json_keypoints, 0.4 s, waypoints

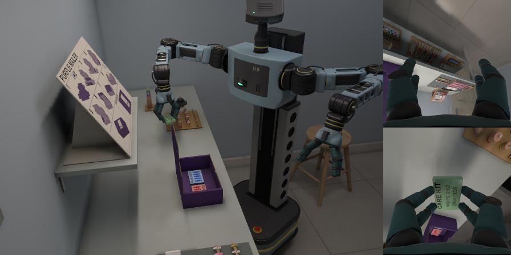R 411 -244 907, 2 10 -99, -98 18 0, 44, tips 19 -29 130, 19 31 131, -19 31 131, -19 -29 131. L 290 457 931, 43 0 -90, 0 100 0, 112, tips 18 66 131, 19 -66 131, -19 -66 131, -19 66 131. Base. Camera 1226 876 1620, -57 -66 -49, -74 67 -4
{"right": {"points": [408.6, -256.2, 1026.7, 442.9, -249.6, 907.5, 379.9, -238.0, 907.3], "thumb": [18.7, -29.0, 130.5], "index": [18.6, 31.3, 130.8], "middle": [-18.6, 30.8, 130.7], "ring": [-18.6, -29.0, 130.7]}, "left": {"points": [238.2, 456.2, 1038.8, 290.4, 522.4, 930.9, 290.4, 390.7, 930.6], "thumb": [18.4, 65.9, 130.9], "index": [18.6, -65.8, 131.2], "middle": [-18.6, -65.7, 131.0], "ring": [-18.6, 66.1, 131.1]}, "base": [0.0, 0.0, 0.000]}

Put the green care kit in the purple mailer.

{"right": {"points": [412.3, -212.1, 1029.9, 436.5, -197.3, 910.8, 387.2, -197.5, 910.9], "thumb": [18.7, -18.7, 128.4], "index": [18.6, 14.5, 127.2], "middle": [-18.6, 14.1, 126.9], "ring": [-18.6, -13.2, 126.8]}, "left": {"points": [238.1, 457.0, 1038.5, 290.4, 523.0, 930.6, 290.3, 391.3, 930.4], "index": [18.6, -65.8, 130.9], "middle": [-18.6, -65.7, 131.1], "ring": [-18.6, 65.7, 130.7]}, "base": [-0.1, -0.1, 0.000]}
